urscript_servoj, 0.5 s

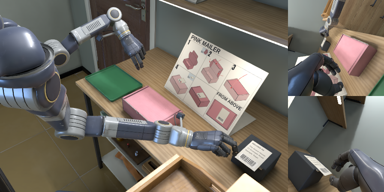R joints -41 29 83 68 34 26 -59, 560 -453 104, 43 -63 -65, 36 -54 76, 17, tips 15 32 123, 24 64 125, 6 65 125, -10 41 65, -21 39 59. L joints 10 50 -15 55 58 -92 -102, 602 96 170, 30 -17 -94, 26 96 -10, 24, tips 15 -27 124, 23 -66 125, 6 -66 125, -10 -40 66, -21 -39 60. Torso joints 661. Base. Camera 5 -684 789, 49 60 -63, 77 -63 -1
servoj([-0.7111, 0.4986, 1.4519, 1.1954, 0.5946, 0.4535, -1.0352]) # right
rq_move(209) # right
set_thumb([0.015, 0.032, 0.123]) # right
set_index([0.024, 0.064, 0.125]) # right
set_middle([0.006, 0.065, 0.125]) # right
set_ring([-0.010, 0.041, 0.065]) # right
set_little([-0.021, 0.039, 0.059]) # right
servoj([0.1807, 0.8705, -0.2690, 0.9519, 1.0053, -1.6126, -1.7780]) # left
rq_move(192) # left
set_thumb([0.015, -0.027, 0.124]) # left
set_index([0.023, -0.066, 0.125]) # left
set_middle([0.006, -0.066, 0.125]) # left
set_ring([-0.010, -0.040, 0.066]) # left
set_little([-0.021, -0.039, 0.060]) # left
set_torso([0.661])
set_base([0.000, 0.000, 0.0000])

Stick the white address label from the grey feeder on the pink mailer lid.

servoj([-0.5277, 0.4179, 1.2159, 1.0051, 0.4883, 0.6302, -0.8171]) # right
rq_move(196) # right
set_thumb([0.015, 0.028, 0.124]) # right
set_index([0.024, 0.065, 0.126]) # right
set_ring([-0.010, 0.041, 0.066]) # right
set_little([-0.021, 0.039, 0.060]) # right
rq_move(191) # left
set_index([0.023, -0.067, 0.126]) # left
set_ring([-0.010, -0.040, 0.065]) # left
set_base([0.000, 0.000, -0.0001])
